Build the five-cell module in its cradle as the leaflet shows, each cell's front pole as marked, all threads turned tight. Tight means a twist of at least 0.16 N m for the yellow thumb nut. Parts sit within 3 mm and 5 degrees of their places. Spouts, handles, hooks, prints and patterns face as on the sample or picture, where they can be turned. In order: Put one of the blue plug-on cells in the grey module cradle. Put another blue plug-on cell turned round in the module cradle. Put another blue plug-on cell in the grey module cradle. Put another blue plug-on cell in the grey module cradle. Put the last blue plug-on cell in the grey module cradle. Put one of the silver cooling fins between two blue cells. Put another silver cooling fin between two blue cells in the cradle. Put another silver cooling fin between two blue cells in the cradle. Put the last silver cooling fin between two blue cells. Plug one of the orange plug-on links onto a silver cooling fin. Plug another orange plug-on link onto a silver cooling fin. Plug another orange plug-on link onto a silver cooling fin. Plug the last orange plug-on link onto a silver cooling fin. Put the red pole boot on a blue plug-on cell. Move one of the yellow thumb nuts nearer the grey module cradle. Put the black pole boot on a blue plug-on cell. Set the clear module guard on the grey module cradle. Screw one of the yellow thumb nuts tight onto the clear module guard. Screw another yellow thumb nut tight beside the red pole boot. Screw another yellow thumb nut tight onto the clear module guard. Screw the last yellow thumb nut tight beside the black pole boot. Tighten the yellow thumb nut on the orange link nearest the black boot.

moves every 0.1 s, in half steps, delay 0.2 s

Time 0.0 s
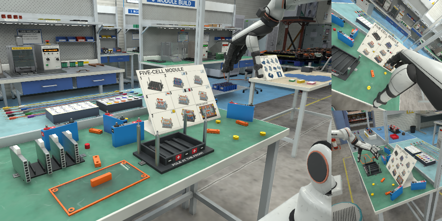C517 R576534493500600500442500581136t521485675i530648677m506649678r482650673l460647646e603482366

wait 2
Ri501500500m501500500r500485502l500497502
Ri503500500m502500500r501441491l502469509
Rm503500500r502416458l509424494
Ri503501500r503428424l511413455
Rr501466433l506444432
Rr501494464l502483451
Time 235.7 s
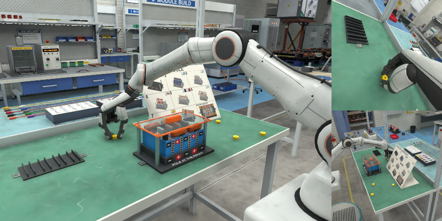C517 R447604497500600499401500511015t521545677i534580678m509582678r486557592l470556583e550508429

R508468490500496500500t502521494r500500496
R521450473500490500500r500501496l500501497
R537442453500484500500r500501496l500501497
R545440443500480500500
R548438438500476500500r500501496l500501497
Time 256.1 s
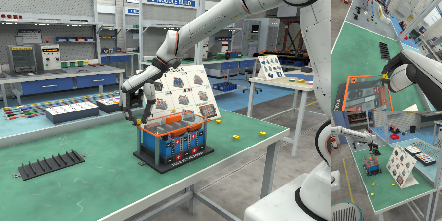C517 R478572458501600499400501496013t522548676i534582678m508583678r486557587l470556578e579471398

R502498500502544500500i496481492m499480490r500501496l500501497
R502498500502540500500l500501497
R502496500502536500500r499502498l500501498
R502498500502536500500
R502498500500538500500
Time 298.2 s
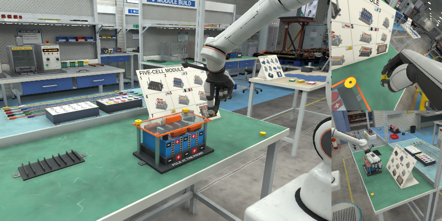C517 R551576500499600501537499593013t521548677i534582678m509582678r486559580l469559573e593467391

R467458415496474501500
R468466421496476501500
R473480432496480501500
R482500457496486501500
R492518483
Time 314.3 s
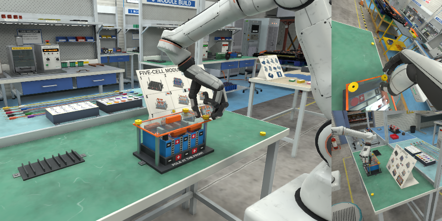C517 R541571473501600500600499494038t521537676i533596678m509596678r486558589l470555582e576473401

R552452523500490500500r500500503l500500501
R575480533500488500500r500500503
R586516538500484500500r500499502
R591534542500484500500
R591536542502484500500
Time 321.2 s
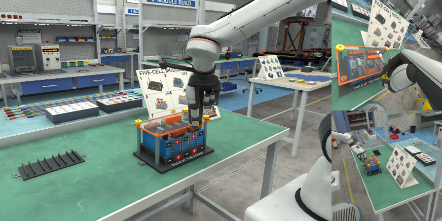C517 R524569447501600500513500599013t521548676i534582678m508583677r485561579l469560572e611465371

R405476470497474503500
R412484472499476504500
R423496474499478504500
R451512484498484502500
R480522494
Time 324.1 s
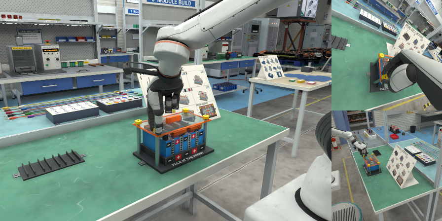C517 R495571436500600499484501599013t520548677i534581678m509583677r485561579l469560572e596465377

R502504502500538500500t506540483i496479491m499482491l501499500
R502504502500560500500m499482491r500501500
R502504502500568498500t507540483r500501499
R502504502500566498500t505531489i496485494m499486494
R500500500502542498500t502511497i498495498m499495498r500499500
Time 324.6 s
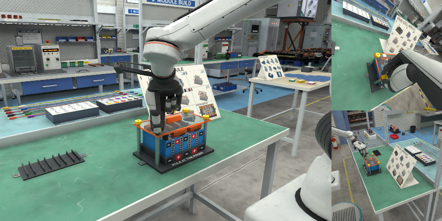C517 R495572436499600500511500599011t520548676i534580677m509582677r486561580l469559573e588466378

R500498498505516495500t500499500i500501500m499500500
R502498500t500499500i500501500m500501500
R503498505502498500500t500498500i500501500m501501500
R494498522500492500500t501498500i500502500m501502500
R487498536500488500500t501496500i500507500m500506500r500499502l500499502
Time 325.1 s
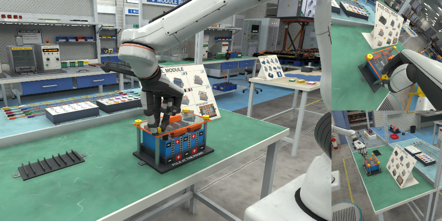C517 R495571436502600502543497590015t519546677i534582678m508584678r486560580l469559572e577469380

R493500544500484500500t503498499i500508500m500507500r500496504l500498505
R510500547502484500500t503501498r500498508
R526498535502484502500t502505498i500503500r500499506l501498508
R539498518500484502500t499507498r500500504
R541498493500484500500t494505499r500500503l500501504
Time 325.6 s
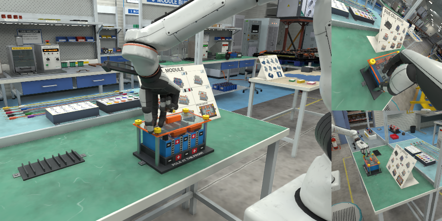C517 R493572446502600503531497595033t525536677i534590678m509591678r486557586l469557577e580468382

R534498476502484500500t492501500r500500503l501500503
R516500462502482500500t493496501r500500503
R497500460500482500500t495493502r500500503
R479500468500484500500t498491503r500500503
R465500479500484500500t501491503l500500501
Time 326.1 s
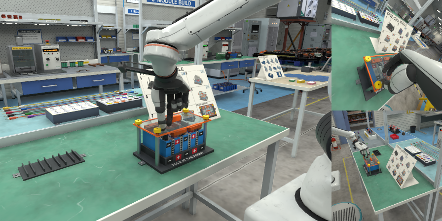C517 R500571443501600503518497598021t520549674i534591678m509592678r486557591l470556584e589466379

R458500497498484500500t505493502
R462498514498484502500t507497501
R476498532500484502500t507501500
R492498539500484502500t505504500
R510498537500484502500t503507499
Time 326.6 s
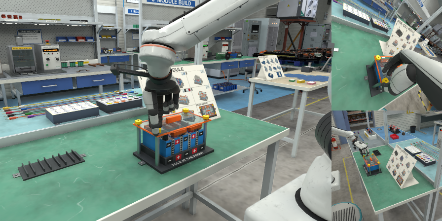C517 R492572440501600503502497600036t518534678i534591678m509592678r486557594l470556585e587466379

R529498529500484502500t499509499
R539498510500484502500t496507498
R543498491500484500500t490506499
R530498471500482500500t489498500
R514502460500484500500t491493501
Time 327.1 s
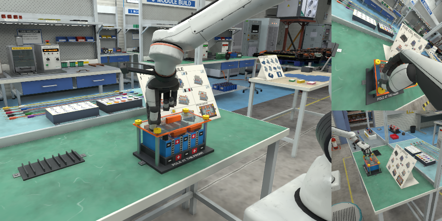C517 R494572447500600503488497599024t530545676i534591678m509592678r486557594l470556585e592466379

R493500460500484500500t495490502
R476500466500484500500t499489502
R463500481500484500500t504491502
R459498499500484500500t507495501
R465498518500484500500t508500501
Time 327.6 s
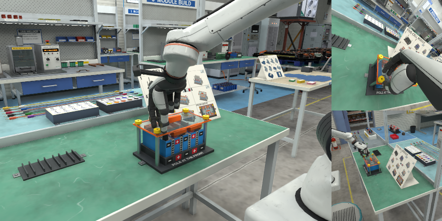C517 R495572438499600503471497596030t514539676i534591678m509591678r486557594l470556585e598465376

R476498532498484502500t507504500
R496498538498484502500t504508499
R516498537500484502500t500510499
R534498523502484502500t495509499
R542500507500484502500t490505499
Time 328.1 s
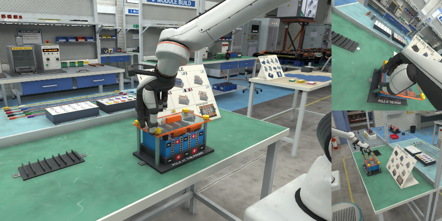C517 R488572444499600502457498590033t530536677i534591678m509592678r486557594l470556585e595465378

R540498485500482500500t489498500
R528500467500482500500t492493501
R508500459500484500500t495490502
R491500461500484500500t499490502
R473500469500484500500t503491502
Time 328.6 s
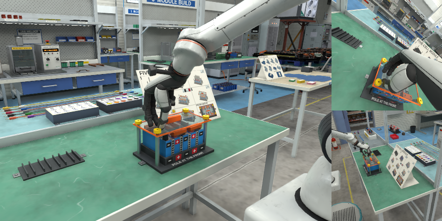C517 R496572442498600502444497583022t517548675i534591678m509592678r486557594l470556585e604465374

R464500483500484500500t506496501
R462500502498484500500t507500500
R465498520498484502500t507504500
R481498533498484502500t504508499
R501498541500484502500t501511499
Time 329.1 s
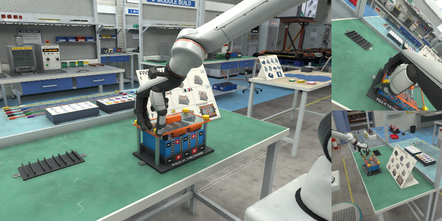C517 R489572437499600502433497574038t519532678i534591678m509592678r486557594l470556585e601465376

R522498536500484502500t495511498
R538498522500484502500t490506499
R543500499500484502500t489499500
R537502480500484500500t492493501
R523500466500484500500t496490502
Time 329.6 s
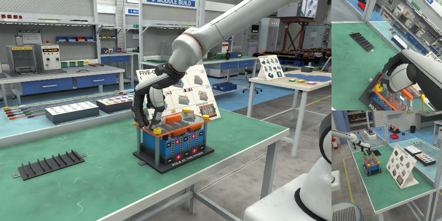C517 R489572445498600501423497564020t526549675i534591678m509592678r486557594l470556585e600465377

R510500461500486498500t501496502i500498500m500498500
R505502468497490497500t506501501i500496500m500496500
R506504482495496495500t507500500m500496500
Rt505500500i500496500m500496500
R502500500i500496500m500496500
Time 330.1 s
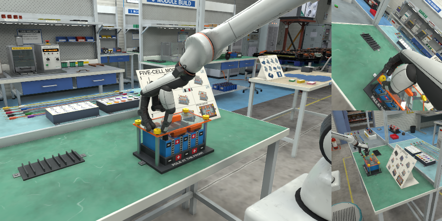C517 R495572437498600501415498553025t516543677i534589678m509590678r486557594l470556585e606465373

Rt501499500i500496500m500496500
Ri500496500m500496500
Ri500495500m500496500
Ri499501500m500495500
R504500499t501507499i499497499m500497499r500500499l501500499
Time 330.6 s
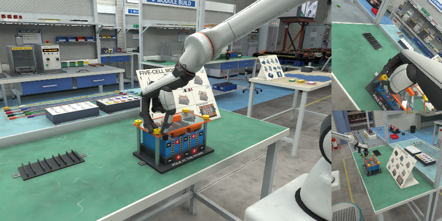C517 R495572437500600500415500553019t521542676i534583678m509583678r486557594l470556585e605465373

Rt502523494i497490496m500491495r500500496l501500497
Rt504536487i497482493m499484491l501500496
Rt504536486i497481493m499483491r500500496
R502498500500502498500t503528490i497484494m499487493r500500496l501501496
R502500500500514498500t503525491i497486495m499488494r500500496
R502500498500528500500r500501496l501501497
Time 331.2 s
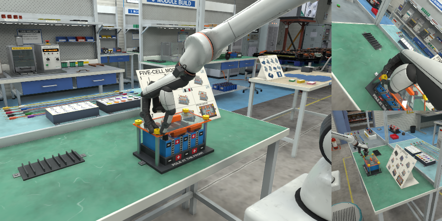C517 R495573437500600500415500553014t521547676i534583678m509581677r486557590l470556581e605465373

R502500498500532500500t504527490i497485494m499487494r500501496l500501497
R502500500500534498500t504531488i496483493m499485492r499501496l500501497
R502500500500538498500t505535486i496481493m499483492r499501496l500501497
R502500500500546500500t505537485i496480492m500483491r499501497l500501497
R502500500502552498500r500501497
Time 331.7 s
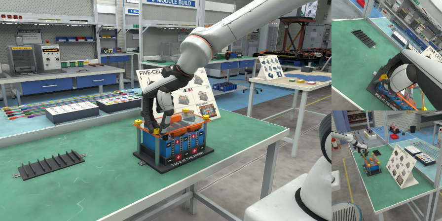C517 R495573436500600499430501571013t521547676i534582678m508581677r486558584l470558576e605465373

R500498500502560498500t506536485r500502498l500501498
R500498500502568498500
R500498500500572498500
R498498500500570498500r499502499
R498498500500546498500
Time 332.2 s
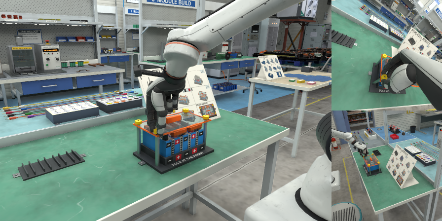C517 R495573436499600500475500597013t520547676i535582678m509581677r486560580l469559573e598465376

R498498500500520498500
hold
Rt507537485
hold
R500498502500524500500
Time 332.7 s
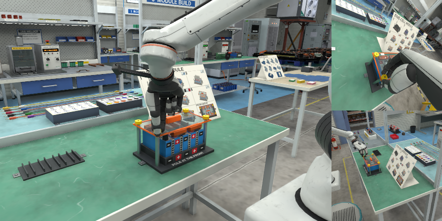C517 R495573436500600500511500599013t520547676i534582677m509581677r485561579l469560572e588466378

R500498502500554500500
R498498502498570498500
R498498502498572498500t508537484i495480492m498484492
R498498502500572500500
R498498502500570500500
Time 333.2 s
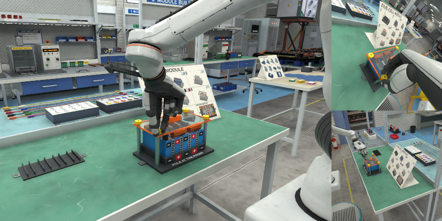C517 R495573436500600500544500590013t520547676i534582678m509581677r485561579l469560572e578468381

R501498504498548498500
R501498504
hold
R500498502498500500500
hold
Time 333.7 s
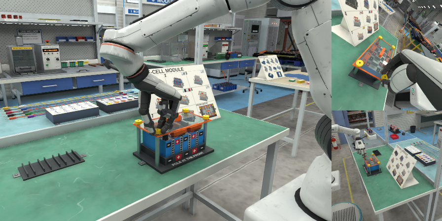C517 R495573436501600500581499559013t521547675i533582678m508581677r485561579l469560572e565474385

R501498504498502500500
R501498504498524500500
R501498504500554500500
R501498504500568500500
R501498504498574502500
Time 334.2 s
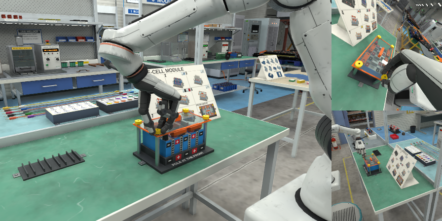C517 R495573436501600500588499547013t521547675i533582678m508580677r485561579l469560572e561477388

R503498503498574502500
R503498503498572500500
R503498503496548501500
R503498503497520503500
R502498502498504502500
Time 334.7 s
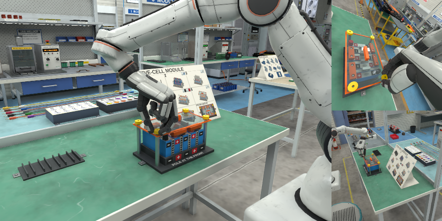C517 R495573436501600501599499488013t519547675i533581678m508581677r485561579l469560572e553483395

hold
R502498502498502502500
R502498502498524502500t511537485
R502498502500554502500
R502498502498570502500
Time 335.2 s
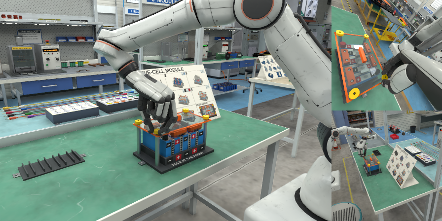C517 R495573436501600500598499478012t518547675i533581677m508581677r485561579l469560572e553484397

R502498502498574502500
R502498500498574502500t513536485i496481492
R502498500498572502500
R502496500498548502500t515536485m500482492
R502496500499520504500
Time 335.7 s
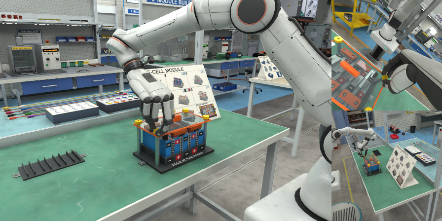C517 R495573437502600501568499426011t516548675i533580677m508582677r485561579l469560572e554486404

R500496500499506504500
hold
Rt514531488i497484493m498483492
Rt506513496i498493497m499493497
R502494500t500499500i500501500m501500500
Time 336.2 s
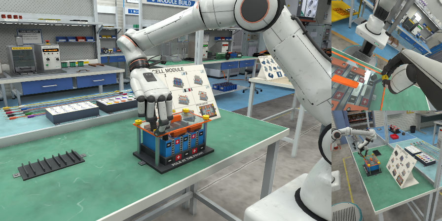C517 R495573437501600499550499414011t516548675i534579677m509583678r485561579l469560572e556485406

Rm501501500
R500492500t501498500i500502500m501501500
Rt501498500i499502500m500501500
R502496500500498500500t501496500i499504500m500504499r500500501l500500501
R502496498500476500500t502493501i500511500m499509499r500499502l500499502
R502498498500450502500t503495501i500512500m499509499r500497509l501497507
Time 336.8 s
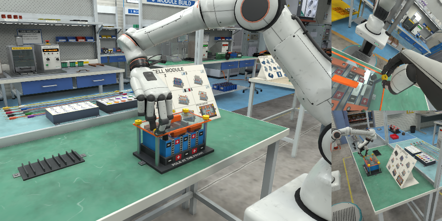C517 R495572437501600500550499413019t517545675i534584678m510587679r485561579l469560572e557485406

R503500497500436500500t503497501i500508500m499505500r500498505l501498505
R504498499500432498500t503499501i500502500m500500501r500498509l501498507
R502498500502432500500i500499500m500498500r500499507l501499506
R502498500502432500500
R504498499502432498500
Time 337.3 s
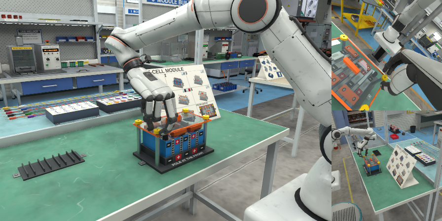C517 R495572437500600499582499443034t520539676i534595678m509595678r486558587l469557579e553486402

R504500499502432498500r500500501l501500501
R504498499502432500500
R502498500502436500500t500502500m500499500
R502500500502456500500t500505500i500496500m500495500
R502504498t500505500
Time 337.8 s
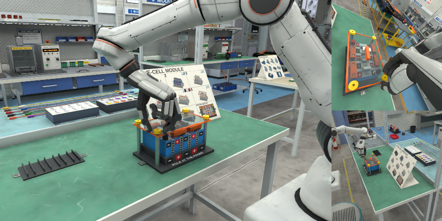C517 R495572437500600499600500505033t521539677i534594678m509594678r486557593l470556584e555481393

R504502499500498500500t500505500i500496500m500495500
R504500499t500504500i500496500m500495500
Rt500499500i500496500m500495500
Rt500499500i500496500m500495500
Ri500496500m500495500
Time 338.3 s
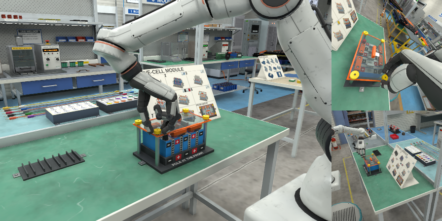C517 R495573437500600500597500524022t521544677i534589678m509587678r486558593l470556584e558479390

Ri500496500m500501500
Ri500496501
Ri500496500
Ri500495500
Rt501514497i499494498m500494498r500500499l500500499
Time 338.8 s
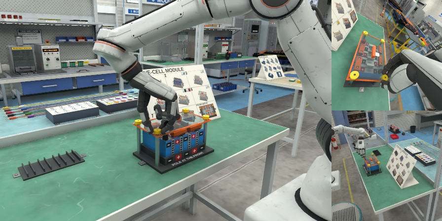C517 R495572437500600500597500524020t521543677i534583678m509585678r486558593l470556584e558479390

Rt503529490i497488494m499486494r500500496l500500497
R502500500500512500500t504542483i496481491m499481491l501500496
R502500500500528500500i496481492m499482491r500500496l501501496
R504498499500538500500i496481492m499481491r500500496l501501496
R504498499500540500500t504535486i496483494m499482492r500501496
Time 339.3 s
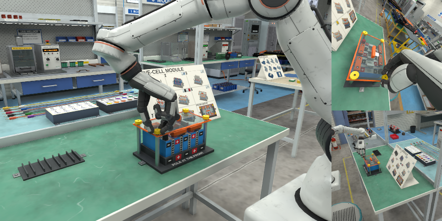C517 R495573437501600500598499518013t522547676i534580677m508583677r486557590l470556581e556481392

R503498497500538500500t506537485i496483493m499481491r500501496l500501497
R503498497498538500500t508539484m499480490r500501496l500501497
R503498497498538502500r500501496l500501497
R503498497500538502500r500501496l500501497
R503498497500538500500
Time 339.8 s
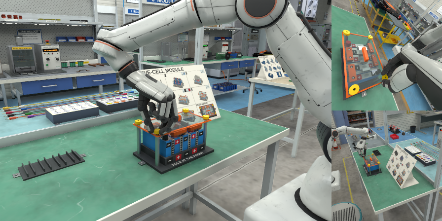C517 R495573437501600500599499485011t517548676i534578677m508583677r486558584l470558576e553484396

R503496497498538500500t513538484r499502498l500501498
R503498495498526500500
Rt517537485m500479490r499502498
R503496495500504502500
hold
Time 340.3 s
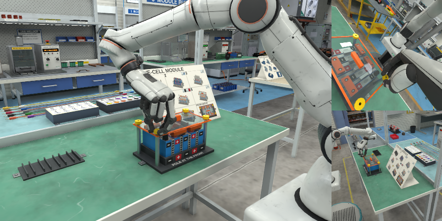C517 R495573437501600500589499455009t513550675i534577676m507584677r486560580l469559573e552486401

Rt518537484m500479489
hold
R503496495498514500500t519538484i495485493
R503496495498528500500t517533487i496487494m500481491
Rt507514496i498495498m500492497
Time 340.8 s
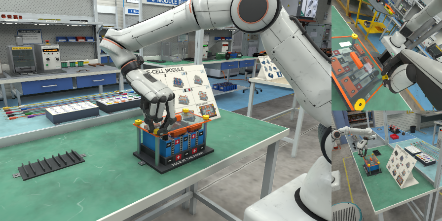C517 R495573437501600500588500453009t514549675i535577676m508584677r485561579l469559572e552486401

R501496496500500500500t500499500i501500500m499500500
R501496496500482500500i500501500m499501500
R501496496500470502500t501499500i500502500m499501500
R501496496500466502500t501499500i500502500m500502500
R502494498500466500500t501497500i500505500m500504500r500500501l500500501
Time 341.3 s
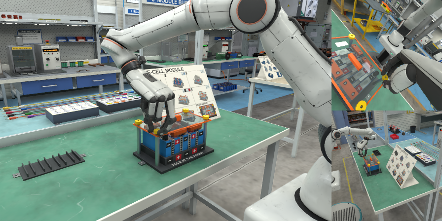C517 R495573437501600499588499452014t513547675i535578677m508585678r485561579l469559572e552486402

R502496498500476500500t504490500i501514500m501510500r500499502l500499502
R504496499502490500500t506489501i498518500m501509500r500497509l501497507
R504498501t505493501i498514501r500498506l501498505
Rt503498501i498504501r501496506l501498507
R502498500r501498505l501499506
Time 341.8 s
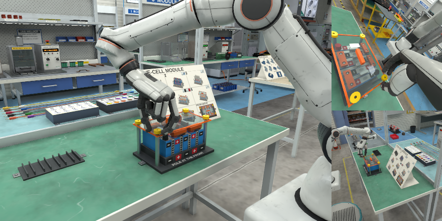C517 R495572436500600500596500471037t519537676i535595677m509595678r486558585l469557577e553485398

R502484500t501501500
R500468502r500500503
R489458517r499501502l500500501
R475456536r499501502
R459476556
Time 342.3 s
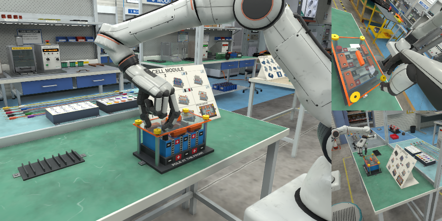C517 R494567437500600500596500471038t521537677i534596678m509596678r487556592l470556584e553484398

R459502556
R476512532r500500501
hold
R502494500
R502496502
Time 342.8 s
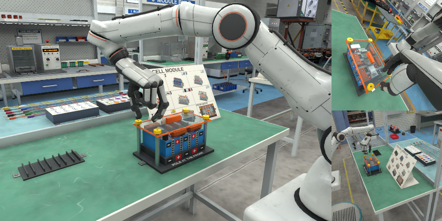C517 R486565448501600499596499470038t521537677i534596678m509596678r486557593l469556584e544495405

R500500502500500502500
R494506511
R494506511500500502500
R499502506
hold
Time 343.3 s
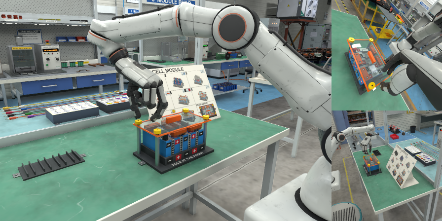C517 R485565449500600500596500471038t521537677i534596678m509596678r486557594l469556584e544496405

hold
hold
R500496502500486500500
R498496502500470500500
R498496502500464500500
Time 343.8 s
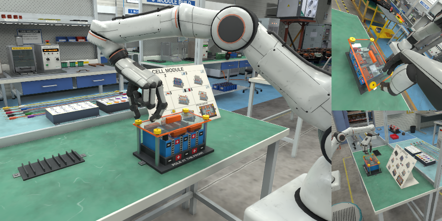C517 R485565450499600500596501472038t521537677i534596678m509596678r486557594l469556584e543496406

R499494504502464500500
R499494504502464500500
R499496504502464502500
R497496505500462502500
R497494505500462500500
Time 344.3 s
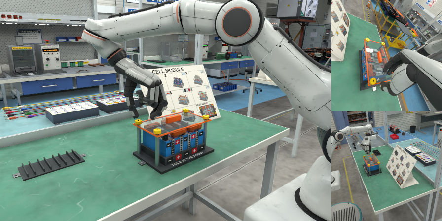C517 R483565451500600500600500509038t521537677i534596678m509596678r486557594l469556584e545492400

R499494504502464500500
R499494504502464500500
R499494504502464500500
R497494505500464502500
R499494504500464502500
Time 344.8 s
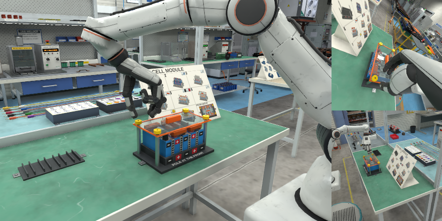C517 R482564453500600500591500540038t521537677i534596678m509596678r486557594l469556584e549487396

R499494504502464502500
R497494505502464500500
R499494504500464500500
R499494506500464502500
R499494506502464502500
